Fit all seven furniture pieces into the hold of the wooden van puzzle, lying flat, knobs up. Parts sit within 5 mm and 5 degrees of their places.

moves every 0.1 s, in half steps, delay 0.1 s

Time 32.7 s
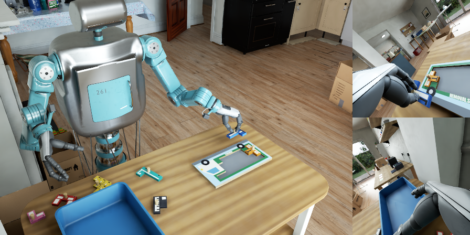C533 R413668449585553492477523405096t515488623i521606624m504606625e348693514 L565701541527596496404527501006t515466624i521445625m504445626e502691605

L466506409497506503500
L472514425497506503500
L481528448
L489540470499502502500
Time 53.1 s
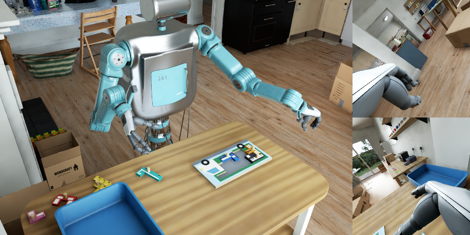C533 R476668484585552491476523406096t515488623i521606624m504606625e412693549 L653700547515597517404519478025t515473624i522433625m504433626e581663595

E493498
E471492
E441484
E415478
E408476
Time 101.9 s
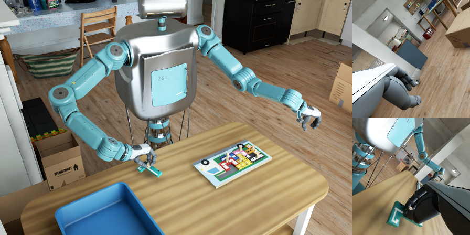C533 R469708495525595516580470553004t515536624i521553625m504557625e389643513 L653700547515597517404519478025t515473624i522433625m504433626e582663595

R500492500m500497498
hold
Ri499497499
R502498500
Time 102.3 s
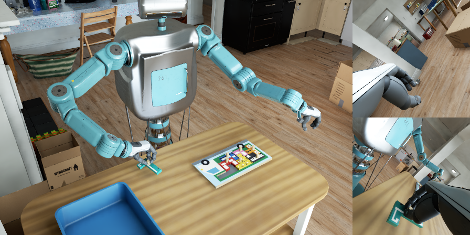C533 R469706496525595516580470553003t515537624i521553625m504557625e389643513 L653700547515597517404519478025t515473624i522433625m504433626e582663595

R514488501500510500500t500503500i500499500m501498500
R529480500500522500500
R545480499500530500500
R557488500500536500500t500503499
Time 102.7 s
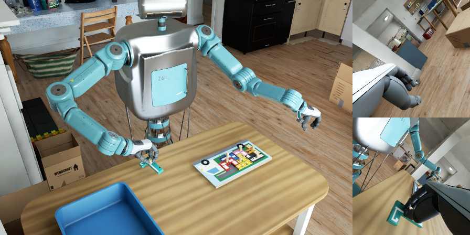C533 R472704496526596514583470547004t515537624i521553625m504558626e388642513 L653700547515597517404519478025t515473624i522433625m504433626e581663595

R565494502500538500500m500497498
R567496502500540500500
R567498502500540498500
R565500503500538498500
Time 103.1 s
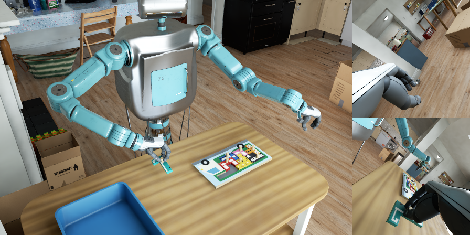C533 R487702495528596506594471519004t515537624i521553626m504558625e390642512 L653700547515597517404519478025t515473624i522433625m504433626e581663595

R557498502500534500500
R553498503500530500500
R550500505500528498500
R552500505500530498500
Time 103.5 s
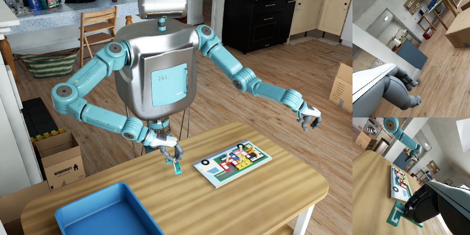C533 R498702496529596499596471499004t515537624i521553626m504558625e395641509 L653700547515597517404519478025t515473624i522433625m504433626e581663595

R557500502500534500500
R562500499500538500500
R566500498500540500500
R566500498500542500500
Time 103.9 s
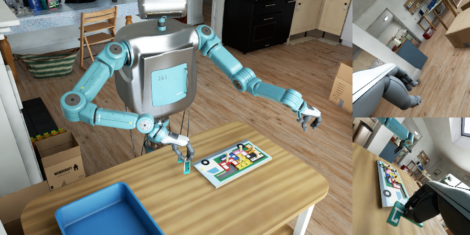C533 R512702496528596492592470473004t515537624i521553626m504558625e406654508 L653700547515597517404519478025t515473624i522433625m504433626e581663595

R567500500498542500500
R567500500498540500500
R567500500500540502500
R567500500501540504500
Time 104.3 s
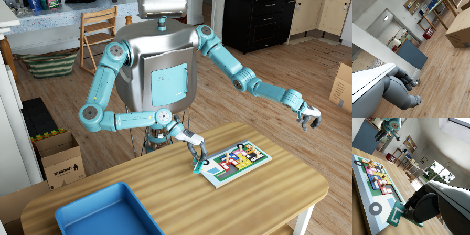C533 R525702496526595485581470450004t515537624i521553626m504558625e419664510 L653700547515597517404519478025t515473624i522433625m504433626e581663595

R567500500503538507500
R566500500504536509500
R564500499508536512500
R562500499511534515500e610482519
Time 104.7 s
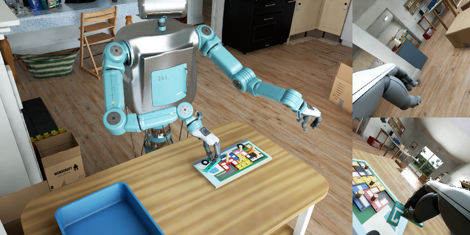C533 R540702495515597482563476426004t515536624i521553626m504558625e447670515 L653700547515597517404519478025t515473624i522433625m504433626e581663595

R562502499512534513500e608470519
R557506500512532511500e599470527
R551512501510530508500e589476535
R537520500507520506500
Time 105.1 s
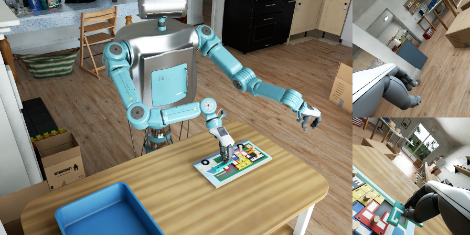C533 R552703495502599489545489411004t515536624i521553626m504558625e469664521 L653700547515597517404519478025t515473624i522433625m504433626e581663595

R523528499505512503500e537488518
R511532498e516496510
R504528499
R500518500
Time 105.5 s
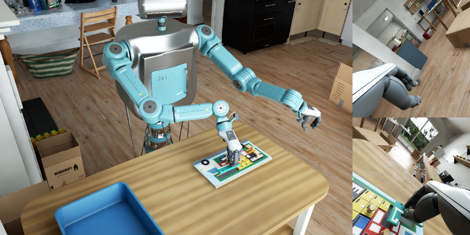C533 R556708496499600492537493408004t515537624i521553626m504558625e474663523 L653700547515597517404519478025t515473624i522433625m504433626e581663595

hold
R500502500
hold
hold
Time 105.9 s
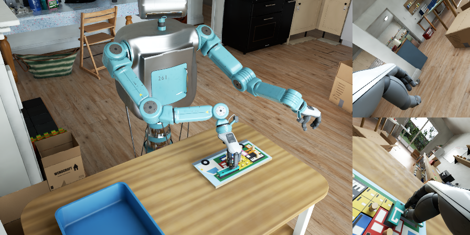C533 R556710495499600492538493408004t515537624i521553626m504558625e473664524 L653700547515597517404519478025t515473624i522433625m504433626e581663595

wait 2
R500502500506496499500
R500506498513494497500
R500506498
R500506500504498499500
